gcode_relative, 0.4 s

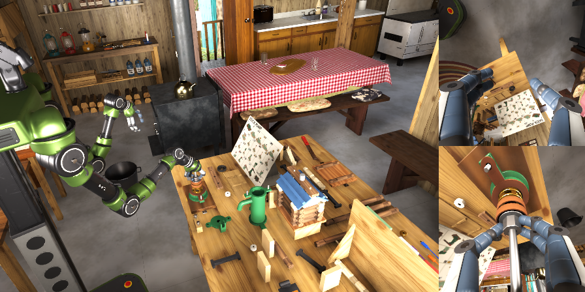R 653 -5 156, 23 30 -93, -76 65 2, 23, tips 0 -21 145, 12 20 146, -12 19 146. L 519 371 375, 29 0 -96, 69 69 21, 62, tips 0 40 145, 12 -39 146, -12 -39 147. Base. Camera 77 -1214 1190, 44 72 -54, 83 -56 -7

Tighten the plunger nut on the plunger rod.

T1 G91 G1 X-2.6 Y1.4 Z-0.2 A-0.1 B-0.5 C-40.7 S6.7
T1 M100 (thumb) 0.0 1.4 -0.5
T1 M100 (index) 0.0 -3.0 -1.1
T1 M100 (middle) 0.0 -1.4 -0.1
T2 G91 G1 X0.0 Y0.0 Z0.0 A0.0 B0.0 C0.0 S62.6
